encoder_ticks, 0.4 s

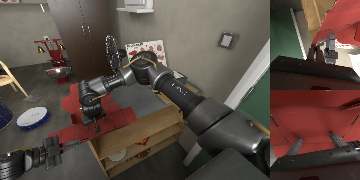R joints 96 1 -110 89 -65 -12 165, 571 -1 877, 33 7 -94, -22 98 0, 92. L joints 64 53 -89 119 -18 0 33, 468 94 906, 22 -87 -44, 88 -1 47, 7. Torso joints 707. Base. Camera 125 -37 1416, 71 -35 -62, -44 -90 0
3145,2063,794,3065,1309,1908,3925,92,2776,2648,1030,3405,1844,2043,2420,7,707,0,0,2048

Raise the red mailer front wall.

3137,2059,789,3057,1313,1912,3917,92,2755,2655,1030,3418,1873,2021,2348,26,707,0,0,2048
